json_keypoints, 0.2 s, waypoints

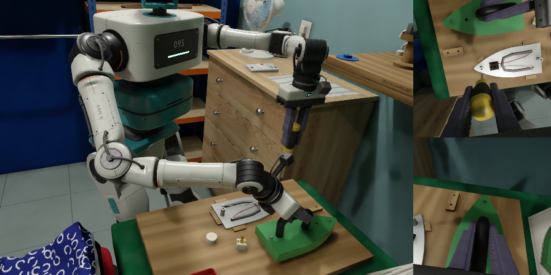R 639 -50 824, 39 64 -66, 86 -52 0, 21. L 526 64 963, -1 0 -100, -53 -85 1, 29. Base. Camera 762 -738 1395, -48 73 -49, 81 58 7
{"right": {"points": [592.3, -127.3, 903.6, 621.5, -39.6, 824.3, 656.7, -60.9, 824.4]}, "left": {"points": [527.4, 64.4, 1082.8, 513.4, 43.5, 962.9, 539.1, 85.0, 962.7]}, "base": [0.0, 0.0, 0.000]}

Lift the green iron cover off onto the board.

{"right": {"points": [592.6, -127.5, 904.2, 630.0, -45.0, 824.9, 647.2, -55.2, 824.9]}, "left": {"points": [527.3, 64.5, 1057.8, 521.1, 55.7, 937.8, 531.6, 72.7, 937.7]}, "base": [-0.7, -0.1, 0.000]}
